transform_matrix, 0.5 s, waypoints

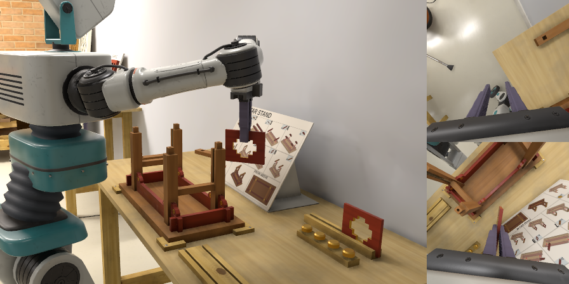R 476 -290 228, 0 -1 -100, 92 40 0, 7. L 310 420 160, 0 0 -100, 77 -64 0, 43. Base. Camera -432 -1102 494, 68 70 -22, 72 -69 1
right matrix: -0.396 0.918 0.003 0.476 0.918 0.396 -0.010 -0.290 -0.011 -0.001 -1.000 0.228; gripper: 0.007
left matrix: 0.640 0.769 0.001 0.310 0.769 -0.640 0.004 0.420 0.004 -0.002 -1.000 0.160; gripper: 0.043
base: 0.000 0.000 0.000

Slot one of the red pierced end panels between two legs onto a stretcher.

right matrix: -0.800 0.600 0.000 0.420 0.600 0.800 0.001 -0.111 0.001 0.001 -1.000 0.293; gripper: 0.000
left matrix: 0.639 0.769 0.001 0.309 0.769 -0.639 0.004 0.420 0.003 -0.002 -1.000 0.159
